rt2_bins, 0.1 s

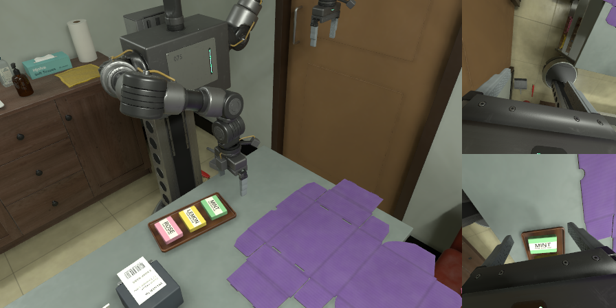R 474 -145 867, 0 0 -100, 99 -12 0, 110. L 383 426 1161, 0 0 -100, 0 -100 0, 110. Base. Camera 1094 -676 1609, -60 52 -61, 68 73 -5

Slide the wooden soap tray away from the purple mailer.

0 128 127 127 129 128 125 0 128 128 128 128 128 128 0 128 128 128
